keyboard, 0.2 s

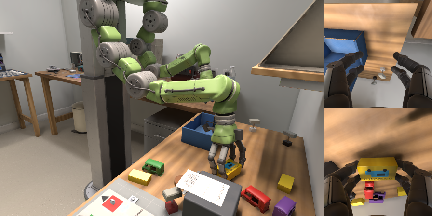R 227 385 510, 15 97 -19, 78 0 63, 75, tips 18 -47 146, 18 45 147, -18 45 147, -18 -47 146. L 271 292 955, 25 92 -31, 55 13 82, 66, tips 18 41 147, 18 -41 147, -18 -41 147, -18 41 147. Base. Camera 1199, 1 34 94, 100 -3 0

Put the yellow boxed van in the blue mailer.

R> a8 r31 s1 x15
